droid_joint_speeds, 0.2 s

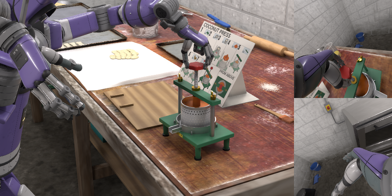R joints 90 131 -28 122 105 -77 114, 302 -459 1324, 72 32 -61, 12 -93 -34, 96, tips 15 -12 123, 21 106 124, 4 106 125, -13 107 122. L joints 110 58 -74 96 72 -72 30, 584 268 1103, 0 0 -100, -99 14 0, 42, tips 20 -17 124, 23 -75 125, 5 -75 125, -11 -43 56. Torso joints 461. Base. Camera 470 -1335 1678, -3 92 -40, 100 3 -3

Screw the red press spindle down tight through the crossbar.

[0.00, 0.00, -0.01, -0.01, 0.00, 0.00, -0.01, 0.00, 0.000, 0.000, 0.000, 0.000, 0.000, 0.000, 0.000, 0.000, 0.000, 0.000, 0.000, 0.000, -0.01, -0.01, 0.02, -0.06, 0.10, 0.02, -0.20, 0.72, -0.008, 0.008, 0.000, 0.000, 0.000, 0.000, 0.003, -0.004, 0.006, 0.000, 0.000, 0.000, 0.000, 0.000, 0.000, 0.00]
